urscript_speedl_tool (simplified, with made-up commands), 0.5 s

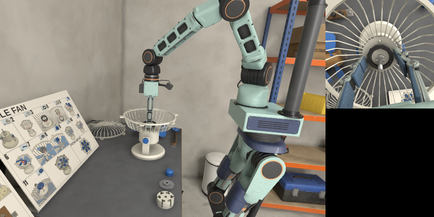R -40 292 861, 1 100 0, 3 0 -100, 67. Base. Camera 449, 2 26 97, 100 -7 0

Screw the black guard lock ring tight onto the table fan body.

speedl(in_tool([-0.001, 0.001, 0.000, -0.01, 0.00, -0.52]), a=5)
rq_move(131)
set_base([0.000, 0.000, 0.000])
